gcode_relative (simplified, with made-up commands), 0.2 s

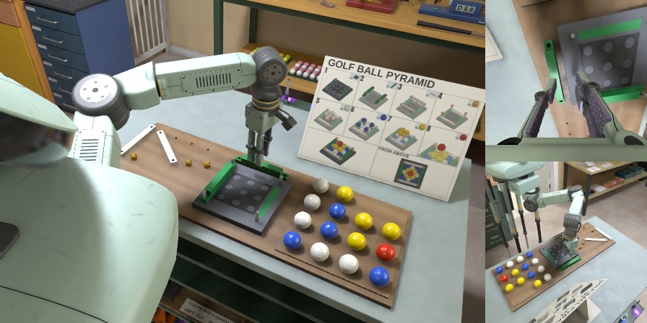R 717 -197 90, 0 0 -100, -90 43 1, 33. Base. Camera -50 -296 703, 75 14 -64, 22 -98 4

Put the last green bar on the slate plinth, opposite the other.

G91 G1 X6.6 Y-7.6 Z-3.8 A0.0 B-0.1 C6.3 S33.3
